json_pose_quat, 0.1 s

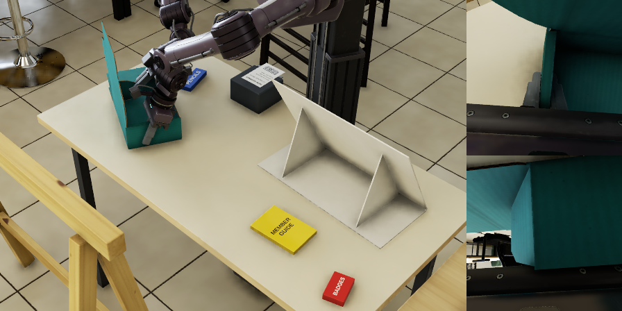R 504 -91 42, 75 0 -67, 0 100 0, 2. L 523 142 26, 42 1 -91, 1 -100 0, 9. Base. Camera 748 1657 1240, -23 -73 -65, -95 30 0
{"right": {"position": [0.504, -0.091, 0.042], "rotation": [0.408, 0.003, 0.913, 0.001], "gripper": 0.002}, "left": {"position": [0.523, 0.142, 0.026], "rotation": [0.002, -0.977, -0.005, -0.213], "gripper": 0.009}, "base": [0.000, 0.000, 0.000]}

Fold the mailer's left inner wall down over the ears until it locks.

{"right": {"position": [0.504, -0.089, 0.040], "rotation": [0.416, -0.004, 0.909, 0.007], "gripper": 0.003}, "left": {"position": [0.523, 0.142, 0.005], "rotation": [0.001, -0.974, -0.004, -0.224], "gripper": 0.007}, "base": [0.000, 0.000, 0.001]}
